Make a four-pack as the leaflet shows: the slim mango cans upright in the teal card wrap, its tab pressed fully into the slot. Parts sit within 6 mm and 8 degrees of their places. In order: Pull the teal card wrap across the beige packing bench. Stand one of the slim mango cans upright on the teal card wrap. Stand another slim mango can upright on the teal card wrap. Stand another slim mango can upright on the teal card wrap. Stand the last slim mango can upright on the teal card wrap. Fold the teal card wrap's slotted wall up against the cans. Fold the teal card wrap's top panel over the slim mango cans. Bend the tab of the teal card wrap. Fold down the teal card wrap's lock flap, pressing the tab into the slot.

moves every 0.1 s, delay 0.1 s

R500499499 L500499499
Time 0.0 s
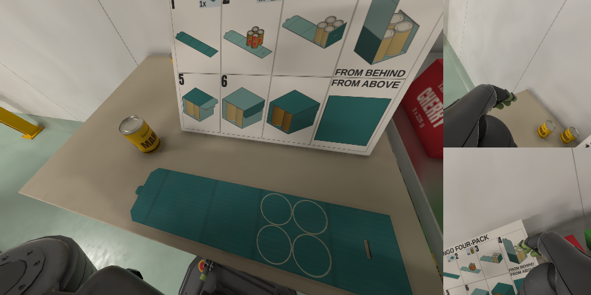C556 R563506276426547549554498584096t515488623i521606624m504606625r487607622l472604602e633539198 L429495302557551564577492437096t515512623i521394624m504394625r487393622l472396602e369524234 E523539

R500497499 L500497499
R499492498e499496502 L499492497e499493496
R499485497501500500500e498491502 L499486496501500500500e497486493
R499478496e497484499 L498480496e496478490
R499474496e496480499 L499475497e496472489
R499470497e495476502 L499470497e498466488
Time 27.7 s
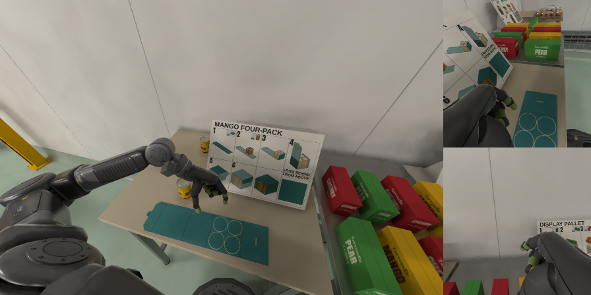C540 R678564300455571555560478577072t515488623i515606624m506543575r490540566l479539559e637564202 L495608312516587453406500467047t515496625i515411626m506456575r490460566l478461560e391581303 E523539

R496496482499500522500
R496496486499500517500
R497496490500500512500
R498496493500500508500
R499497497500500504500
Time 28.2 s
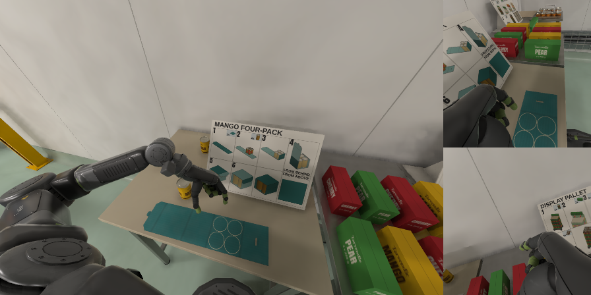C540 R676562292436554554564498577072t515488623i515606624m506543575r490540566l479539559e637564200 L495608312516587453406500467047t515496625i515411626m506456575r490460566l478461560e391581303 E523539

R499498499
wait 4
R498498501
hold
R498498501
hold
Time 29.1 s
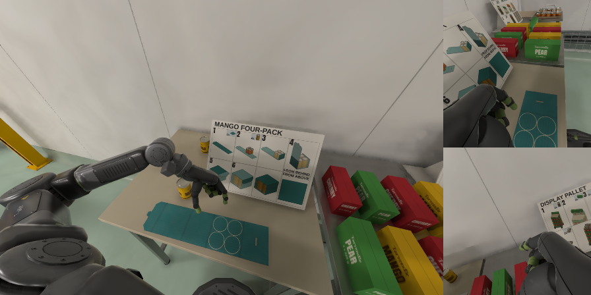C540 R676561292435553554564500577072t515488623i515606624m506543575r490540566l479539559e637564199 L495608312516587453406500467047t515496625i515411626m506456575r490460566l478461560e391581303 E523539

hold
B500500502
B500500509
B501500520
B502500532
B502499543
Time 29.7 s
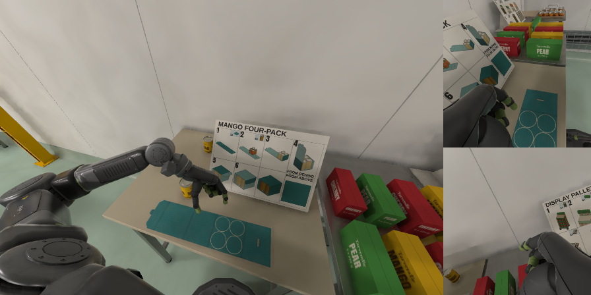C540 R676561292435553554564499577072t515488623i515606624m506543575r490540566l479539559e636563198 L495608312516587453406500467047t515496625i515411626m506456575r490460566l478461560e392581304 E523539

B502499553
B503499562
B503500568
B503500576
B503500580
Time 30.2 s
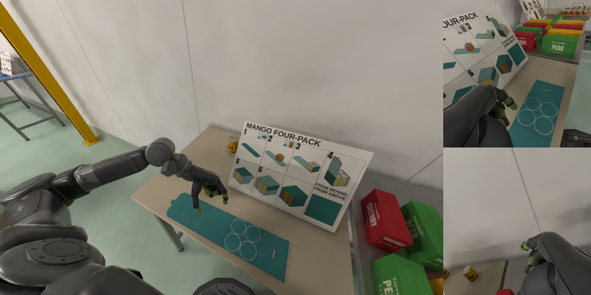C540 R676561292435553554563500577072t515488623i515606624m506543575r490540566l479539559e636563196 L495608312516587453406500467047t515496625i515411626m506456575r490460566l478461560e393581306 E523539

B504499584
B504499584
B504499583
B504500581
B503500577
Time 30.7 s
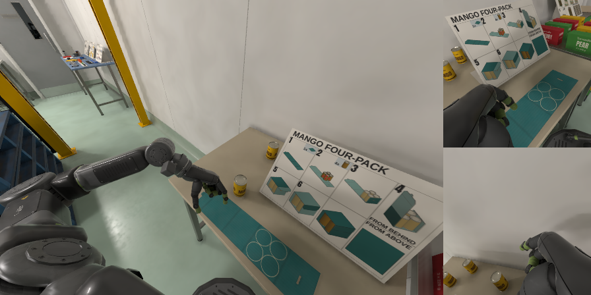C540 R676561292435553554563500577072t515488623i515606624m506543575r490540566l479539559e637564200 L495608312516587453406500467047t515496625i515411626m506456575r490460566l478461560e391581303 E523539

B503500573
B503499565
B503499558
B502499547
B501500536
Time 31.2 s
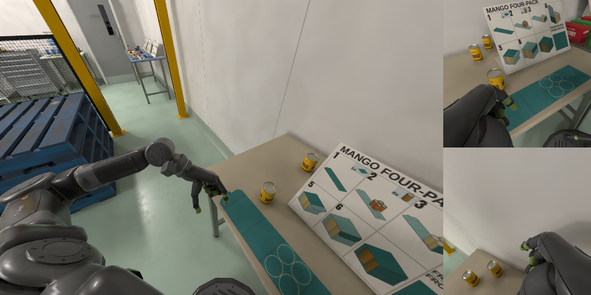C540 R676561292435553554563500577072t515488623i515606624m506543575r490540566l479539559e636563197 L495608312516587453406500467047t515496625i515411626m506456575r490460566l478461560e392581304 E523539

B501500526
B501500515
hold
hold
hold
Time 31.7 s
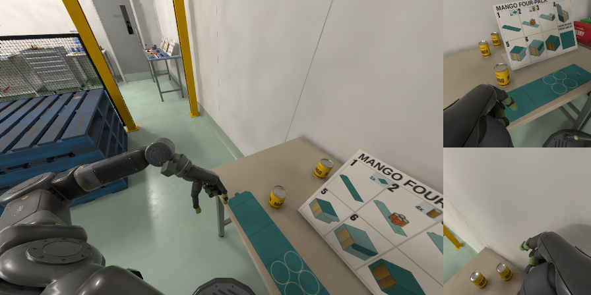C540 R676561292435553554563500577072t515488623i515606624m506543575r490540566l479539559e637563199 L495608312516587453406500467047t515496625i515411626m506456575r490460566l478461560e391581303 E523539

hold
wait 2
E493500
E474500
E445500
E411500
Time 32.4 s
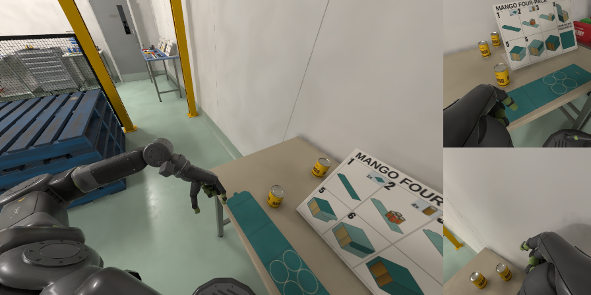C540 R674561296433553552562500579072t515488623i515606624m506543575r490540566l479539559e638563203 L493608311517587453406500465047t515496625i515411626m506456575r490460566l478461560e389581300 E521539

E381500
E357500
E343500
E338501
E344501
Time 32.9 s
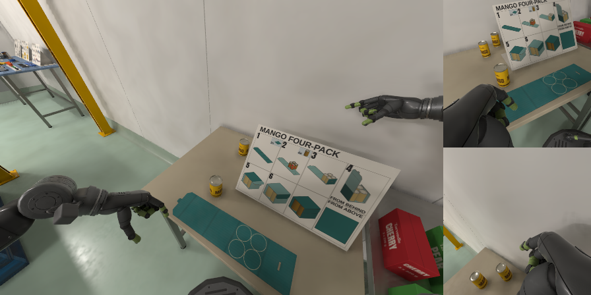C540 R610561380416553507508500600072t515488623i515606624m506543575r490540566l479539559e631563282 L451608292540587471442500419047t515496625i515411626m506456575r490460566l478461560e371581225 E487539

E361500
E387500
E421500
hold
hold
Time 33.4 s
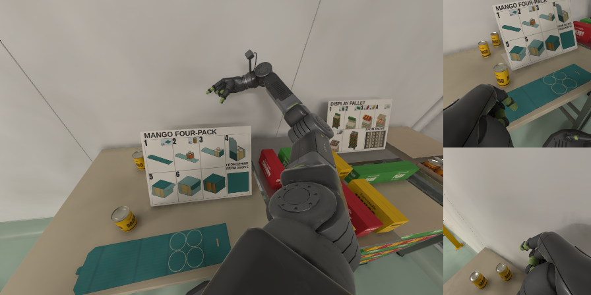C540 R491561413431553451442500581072t515488623i515606624m506543575r490540566l479539559e570563352 L425608244550587503507500400047t515496625i515411626m506456575r490460566l478461560e406581141 E448539

hold
hold
hold
hold
hold
R499518501t500501500i500499500
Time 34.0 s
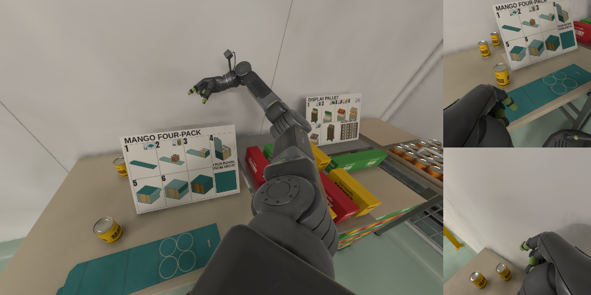C540 R478561412434553446436500577072t515488623i515606624m506543575r490540566l479539559e561564356 L424608238549587507514500401047t515496625i515411626m506456575r490460566l478461560e413581135 E444539

R499538502t500506502i500495502m500500499r500500499
R500553504t500502500i500499500r500500499
R500553504t500505501i500495501r500501500
R500553504t500505502i500493502r500501500
R499554503t500504501i500495501m500500501r500500501
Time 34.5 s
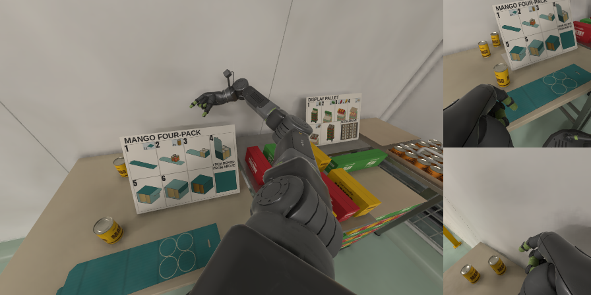C540 R478580414434553446436500577064t515493624i515600625m506543574r490540566l479539559e563567355 L424608238549587507514500401047t515496625i515411626m506456575r490460566l478461560e413581135 E444539

R499553503t500504501i500496501r500499500
R500551504t500508501i500492501m500500498r500500498l500500498
R500548503t500502499i500499499m500500499r499500500l500500501e489519499
R499545501t500502500i500498500r499500500l500499500e489518499
R499540500t500496499i500504499m500500501r500500501l500500501e489516499
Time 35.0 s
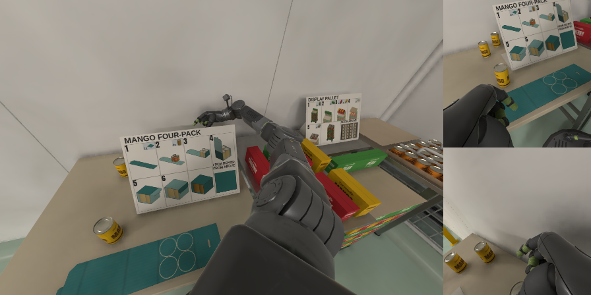C540 R479605416434553446436500577053t515500625i516592626m506543573r490540565l479539559e560577354 L424608238549587507514500401047t515496625i515411626m506456575r490460566l478461560e413581135 E444539

R499534499t500498499m500500501
R500521499
hold
hold
R499498499
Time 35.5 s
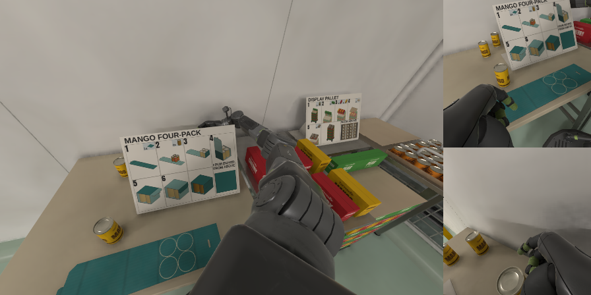C540 R479616416434553446437500577057t515498624i515595626m506543574r490540566l478539559e556583353 L424608238549587507514500401047t515496625i515411626m506456575r490460566l478461560e413581135 E444539

hold
R496505497t500505501i500496500
R491517492
R488524490t500505500i500496499
R491521492t500502500i500499500
R495512496t500509500i500492500m500500499r500500499l501500499
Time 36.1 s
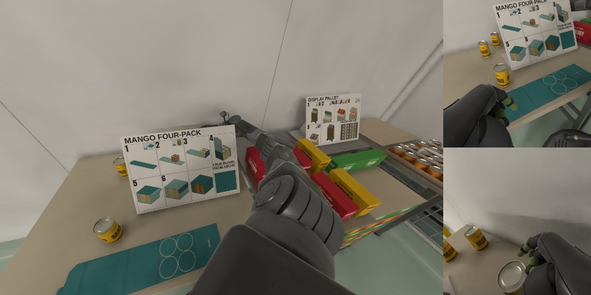C540 R476622413434553446436500577049t516503625i516590625m506543574r490540566l478539559e555586352 L424608238549587507514500401047t515496625i515411626m506456575r490460566l478461560e413581135 E444539

Rt500501500i500497500m500500501r500500501l501500500
Rt500507500i500492500m500500499r500500499l500500499
Rt499497500i499504500m500500501r500500501l500500501
Rt499504500i499495500
Rt500508500i500490500
Rt500510500i500489500
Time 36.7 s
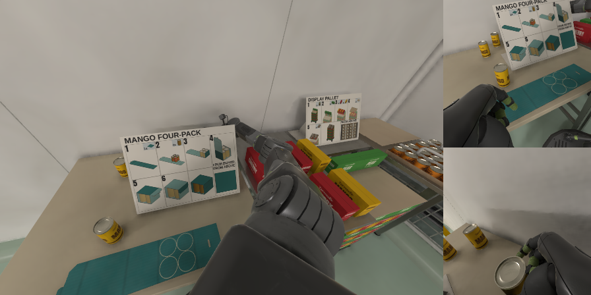C540 R475625413434553446437500577040t515509625i515583626m506543574r490540566l479539560e554587352 L424608238549587507514500401047t515496625i515411626m506456575r490460566l478461560e413581135 E444539

Rt500510500i500495500
Rt500502499i500496499r500500499
Rt501509499i502488498m500500498r500500497l500500498
Rt501516497i502480496m500500497
Rt501519497i502479496m500500497r500500497l501500497
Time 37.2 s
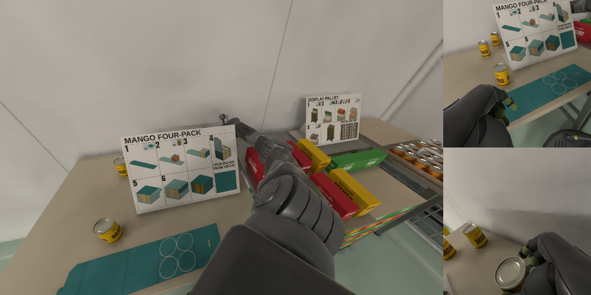C540 R475625413434553446437500577033t515513625i515577625m506544573r490540565l479539559e554587352 L424608238549587507514500401047t515496625i515411626m506456575r490460566l478461560e413581135 E444539

Rt501521497i502478496m500500497r500500497
Rm500500497r500500497l501501497
Rm500500497r500500497
Rm500500497r500500497l500500498
Rm500500497r500501497l500500498
R500497499
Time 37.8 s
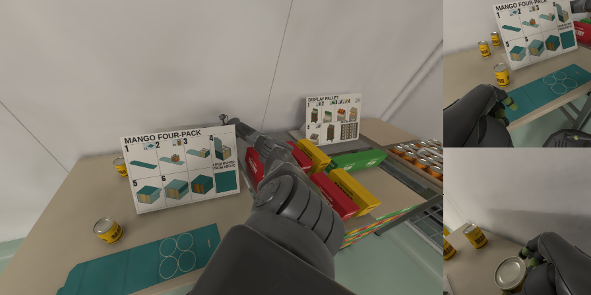C540 R475625413434553446437500577032t515513624i515576626m506544568r490540560l479540555e554587352 L424608238549587507514500401047t515496625i515411626m506456575r490460566l478461560e413581135 E444539

R502486499m500500497r500501498l500501498
R504472500
R505455500
R504446498t503522496m500501499r499501499l500501499
R504441497e519468503
